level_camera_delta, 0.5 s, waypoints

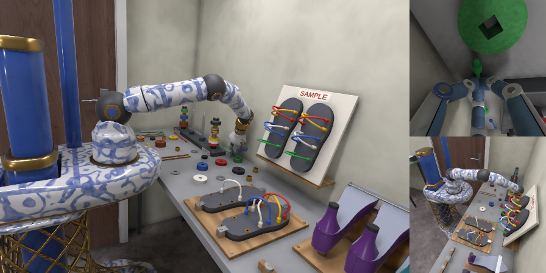R 192 434 1160, -9 91 40, -98 -16 14, 0, tips 0 -4 145, 4 5 146, -5 4 146. Base. Camera 451, 3 29 96, 100 -9 0

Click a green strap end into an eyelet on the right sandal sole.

R501484496500500500523t500512492i483488487m518489486 B500500500
